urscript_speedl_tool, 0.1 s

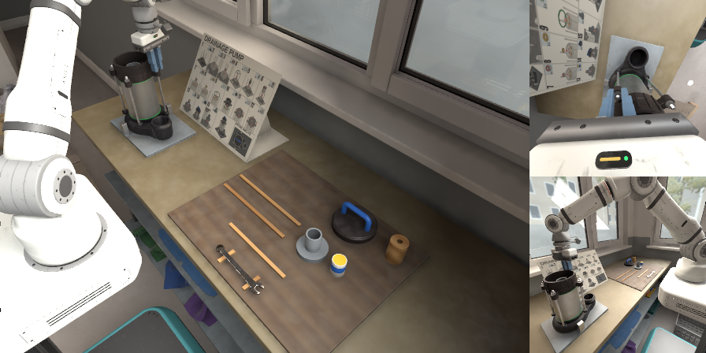R -355 571 1140, 0 100 1, -53 1 -85, 12. Base. Camera 809, 0 68 73, 100 1 0

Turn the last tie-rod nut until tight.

speedl(in_tool([0.005, -0.005, 0.000, -0.01, -0.01, -1.99]), a=5)
rq_move(192)
set_base([0.000, 0.000, 0.00])
